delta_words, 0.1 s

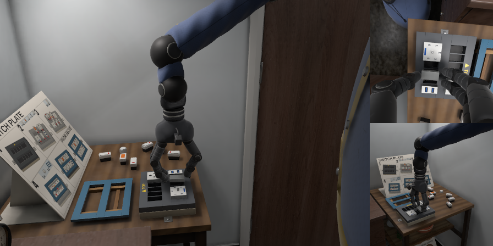R -41 488 804, -1 100 -1, -99 -1 -12, 47, tips 0 -35 177, 15 34 177, -15 34 178. Base. Camera 567, -1 38 93, 100 3 0

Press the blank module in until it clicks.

R left 12 up 11 near 1 tipleft 3 open 1t500501500i500500500m500500500 B500500500
